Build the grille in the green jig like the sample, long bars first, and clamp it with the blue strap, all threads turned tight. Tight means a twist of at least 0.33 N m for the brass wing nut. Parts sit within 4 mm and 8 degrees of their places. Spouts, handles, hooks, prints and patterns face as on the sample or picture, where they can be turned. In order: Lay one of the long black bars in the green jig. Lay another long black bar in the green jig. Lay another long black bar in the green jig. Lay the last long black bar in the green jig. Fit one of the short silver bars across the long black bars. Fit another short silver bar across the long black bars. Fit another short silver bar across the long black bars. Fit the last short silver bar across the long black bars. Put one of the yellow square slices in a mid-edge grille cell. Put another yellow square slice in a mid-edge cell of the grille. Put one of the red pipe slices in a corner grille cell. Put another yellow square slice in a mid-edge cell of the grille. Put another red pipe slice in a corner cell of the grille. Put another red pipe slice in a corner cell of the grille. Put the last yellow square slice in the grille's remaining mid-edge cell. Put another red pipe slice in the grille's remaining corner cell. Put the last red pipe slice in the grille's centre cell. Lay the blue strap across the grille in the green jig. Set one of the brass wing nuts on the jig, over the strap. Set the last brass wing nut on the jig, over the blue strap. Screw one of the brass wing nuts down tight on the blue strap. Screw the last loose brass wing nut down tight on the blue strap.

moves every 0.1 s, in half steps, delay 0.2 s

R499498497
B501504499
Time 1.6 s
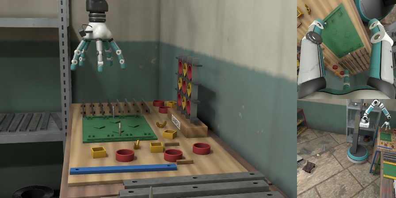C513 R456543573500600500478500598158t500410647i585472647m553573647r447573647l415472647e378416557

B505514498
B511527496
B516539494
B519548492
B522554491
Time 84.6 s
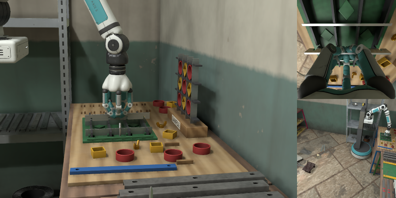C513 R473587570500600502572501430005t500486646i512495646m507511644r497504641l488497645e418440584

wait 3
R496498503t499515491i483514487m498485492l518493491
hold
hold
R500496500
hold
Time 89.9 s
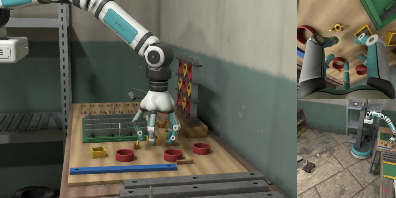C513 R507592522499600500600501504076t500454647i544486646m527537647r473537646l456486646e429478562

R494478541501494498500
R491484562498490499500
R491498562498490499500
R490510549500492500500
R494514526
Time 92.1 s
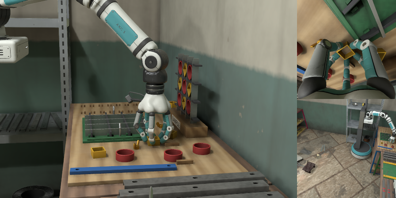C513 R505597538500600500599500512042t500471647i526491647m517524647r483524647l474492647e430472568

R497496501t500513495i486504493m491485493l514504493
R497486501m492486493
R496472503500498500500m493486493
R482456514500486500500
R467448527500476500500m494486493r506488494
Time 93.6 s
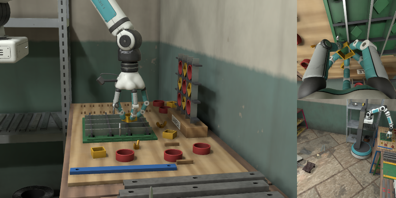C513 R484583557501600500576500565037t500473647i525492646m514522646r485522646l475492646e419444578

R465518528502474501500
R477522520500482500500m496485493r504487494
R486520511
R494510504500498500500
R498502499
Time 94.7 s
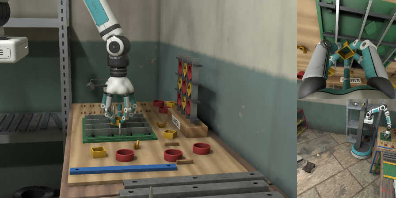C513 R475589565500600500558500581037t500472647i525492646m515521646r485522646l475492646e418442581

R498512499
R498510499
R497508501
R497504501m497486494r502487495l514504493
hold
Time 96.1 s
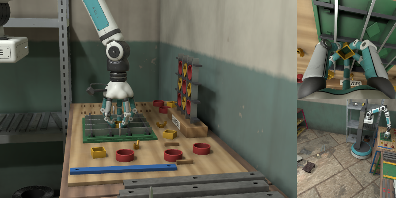C513 R474592564500600500558500581038t500472647i525491646m515521646r485522646l475491646e420444580

Rt500500499i501500500r499501500l499500500
R498496499t500498500i503499500m502503500r497502500l497499500
R498490499t500493499i507498500m506507500r495506500l493498500
R498482499t500490499i510497500m508510500r493508500l491497500
R497472496500502500500t500490499i511497500m508510500r492510500l489496500
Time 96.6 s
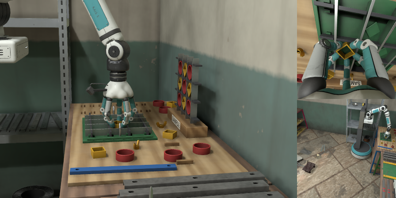C513 R474592564500600500558500581042t500469647i527491646m516523646r484524646l472491647e420444581

R494456475500508500500t500490500i512496500m507510500r492510500l488496500
R487444447500516500500
R483456423500524500500m503504500
R478478406500528500500
R479496399500530500500i501500500
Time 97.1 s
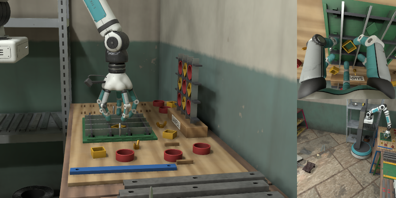C513 R473583559500600500563500578072t500455647i542486647m525536646r474536646l458486647e415439579

R477506398500530500500
R478512401500530500500
R477518403500530500500
R478524407498528499500
R480528415497524501500
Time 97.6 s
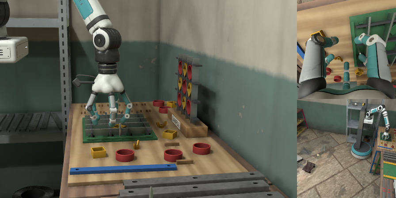C513 R468581535500600500580499560076t500454647i544486646m527537646r473538646l456486647e411441566

R485530433497520501500
R490530455498514499500
R492520479
R494510493500502500500
hold
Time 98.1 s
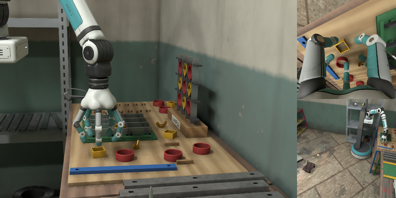C513 R464590512500600500592500540076t500454647i544486646m527537646r473538646l456485647e411450554

hold
hold
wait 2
R498498504
hold
R499496502
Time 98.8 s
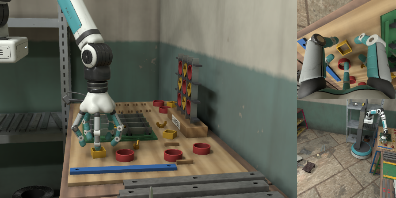C513 R463592511500600500592500539076t500454647i544486646m527537646r473538646l456485647e411452553

hold
hold
R500510496498510499500t500502500i499501500m500499500r500499500l501501500
R501522489499516497500t500505500i495502500m497496500r503496500l505502500
R502526492501512498500t500509500i492503500m495493500r505494500l508503500
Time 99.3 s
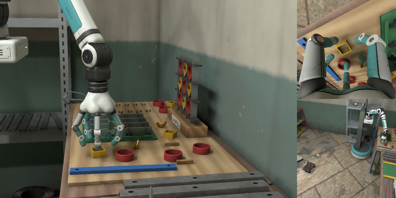C513 R463591511500600500593500538076t500454647i544486646m527537646r473538646l456486647e411452553

R499522497t500510500i490503500m494491500r506492500l511503500
R497512501t500511500i489503500m493491500r506491500l511504500
R497504501498500499500t500511500i489503500m493491500r506491500l511504500
Rt500511500i489504500m493491500r506491500l511504500
Rt500505500i495502500m497496500r506492500l505501500
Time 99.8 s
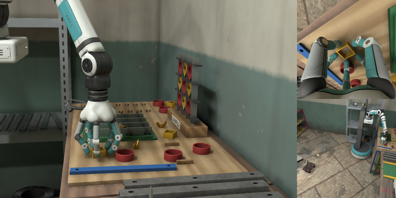C513 R464597510501600500595499531055t500465647i534489647m521529646r478530646l466489647e413456551

Rt500500499i495502500m501500500r503496500l505501500
R499498502t500504498i496501498m498496498r502497498l504501498
Rt500509497i491503496m494491496r504493496l509503496
R499496502t500513495i486504493m490486493r507489493l514505493
R497486501t500513495i485504493m491486493r508488494l514505493
R497474507500498500500r507488494
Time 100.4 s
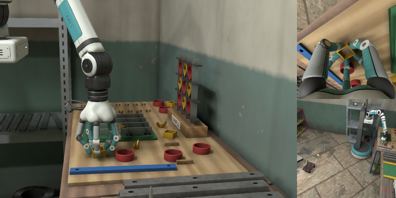C513 R464598510501600499595499531040t500472647i526492647m516523647r484523646l475492647e413456551

R494460535500492500500m494487493
R491454565500484500500m494487494
R487460587500476500500r505488495
R487472598500474500500
R487482602500474500500
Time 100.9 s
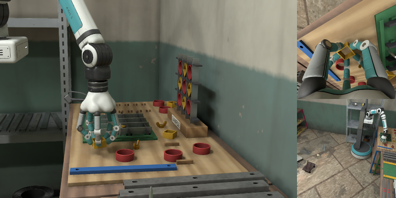C513 R463590517501600499593499537038t500473647i525492646m514523646r485523646l475493646e411449556

R487484602500472500500
R485486601500472500500m495486494l514503493
R485490601502472501500
R487494602502472501500
R487496602500472500500
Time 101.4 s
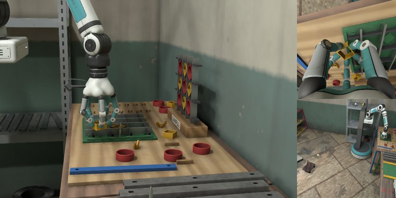C513 R460585544501600499581500559038t500473647i525492646m514522646r485523646l475492646e410437570

R486500600500474500500i486503493m496486494r504488494
R488506592502476501500
R491510571502480501500
R494514550500486500500r503488495
R495512529
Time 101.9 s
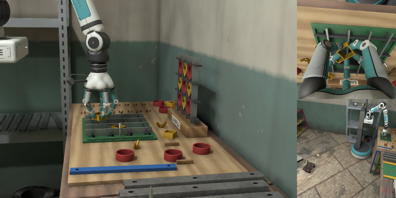C513 R457586570501600499563500577038t500473647i525492646m515522646r485522645l475492646e411433584

R497508512502498501500
hold
hold
hold
Rt500513494m496487495r502488496
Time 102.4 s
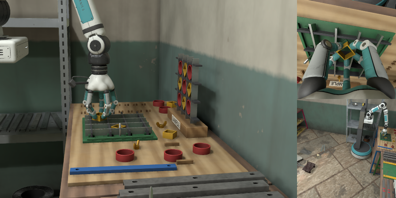C513 R456588578500600499558500581038t500473647i525492646m515522646r485522645l475492646e413434588

hold
R499500497
hold
hold
hold
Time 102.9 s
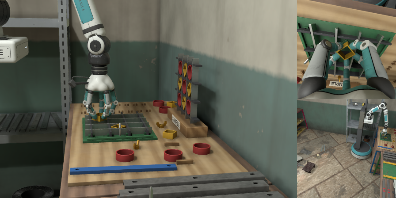C513 R456589578500600500558500581038t500473647i525492646m515522646r484522646l475492646e413434587

R495500497m497486494r502488495
R493502497501498498500
R495506497
R498508499
R501510498
R500510500i485503493m498487495r501488496
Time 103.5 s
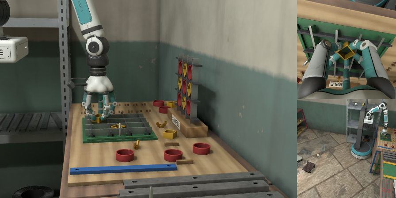C513 R456590577501600500557499582038t500473647i525492646m515522646r484522646l475492646e413434587

R498510499
hold
R498502499
hold
hold
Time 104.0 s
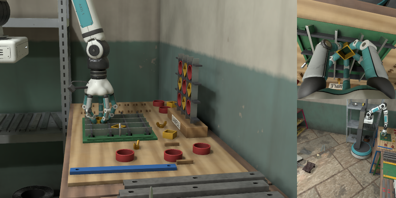C513 R456592577501600500557499582038t500473647i525492646m515522646r484522646l475492646e415436586

R498498499t500510495i489503495m497491496r502492497l511503495
Rt500504499i496501499m500497499r500497499l504501499
Rt500499500i501500500m501500500r499500500l499500500
Rm501500500r499501500
R497498501m501501500
R497496501t500500499i500500499r499501500l499500499
R498494499t500498499i503499499m503503500r497503500l497499499
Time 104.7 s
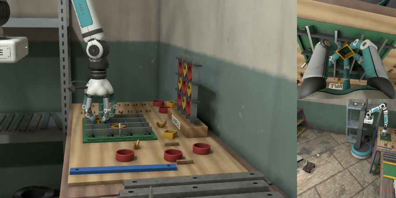C513 R456592577501600500557499582040t500470648i527491647m515523646r484523646l474491647e415436586

R498490499t500493499i507498500m506506500r495507500l493497500
R498484499t500490499i510497500m507508500r493509500l491497500
R500476496t500489500i511496501m507509501r493510501l489496501
R511468468t500490500i511496500m507510500r493510501l489497500
R522466435t500490500i511496500m507510500r493510500l488496500
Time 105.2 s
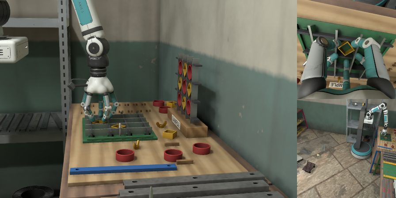C513 R456590577501600500557499582054t500464646i532490646m520528646r480528646l468489646e414435587

R530474414t500491500i510497500m506508500r494508500l490497500
R534482405r496504500
R535490404r499501500
R534494405
R534498405
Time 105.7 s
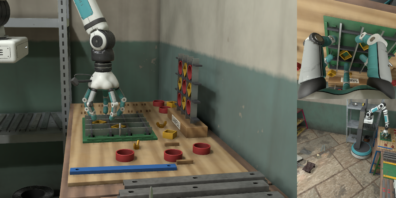C513 R463583558501600500557499582084t500450646i547484647m529540646r470541646l453485646e411434579

R535498404
R534500405
R534504405
R534508405
R533510407
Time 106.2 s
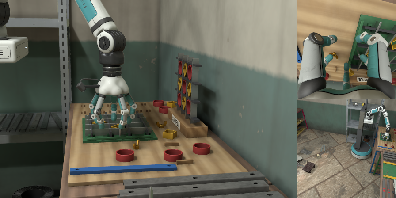C513 R473583532501600501557499582085t500449646i548484647m529541647r470541646l452484646e413443567

R533512412
R530516419
R523522438
R514524456
R508516479
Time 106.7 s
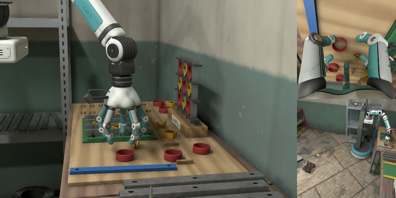C513 R482587508501600501557499582085t500449646i548484647m529541647r470541646l452484646e417459555

R501508494
R497502501498500499500
hold
hold
hold
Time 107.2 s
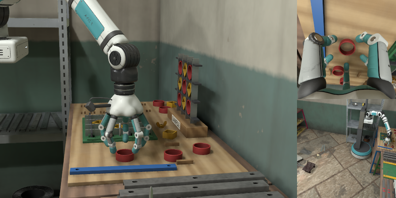C513 R483591503501600500557500582085t500449646i548484647m529541647r470541646l452484646e418466551

hold
R498496504
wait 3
R498510504t500503500i497501500m498497500r502497500l503501500
R498522504t500507500i493502500m496494500r504495500l506502500
R498526504499500502500t500510500i490503500m494492500r506492500l510503500
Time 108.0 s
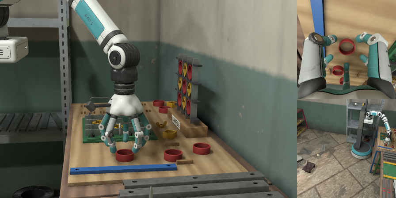C513 R483591504501600500557500582085t500449646i548484647m529541647r470541646l452484646e418465552

R497522501t500511500i489504500m493491500r507491500l511504500
R497514501500500500500t500511500i489504500m493490500r507491500l511504500
R497506501t500501500i498501500m499498500r501499500l502501500
Rt500505499i493502498m496494498r504494498l507502498
Rt500502500i498501500m499499500r501499500l502500500
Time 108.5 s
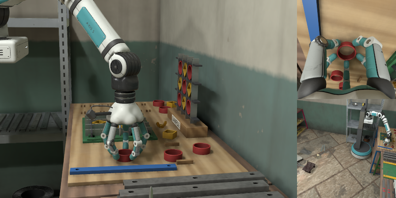C513 R483597504500600500557500582057t500463647i535489647m521530647r478530646l465489647e420470551

Rt500505500i496501500m497497500r502497500l504501500
Ri501500501m500501501r501498501l499500501
Rt500502499i497501499m498497499r502498499l503501499
R499496502t500505498i491503497m495492497r505493497l509503497
R498484504t500509496i485505494m491487494r508489494l514505494
R494470508
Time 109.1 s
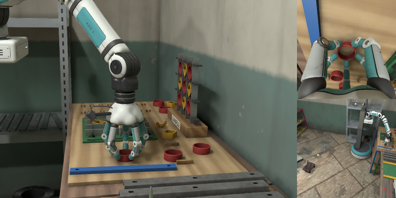C513 R483597504500600500557500582052t500466646i532489646m520528646r480528646l468489646e420470551

R483458536i487504495
R470452568
R460456589
R455466598i488505495r507491496
R456476601
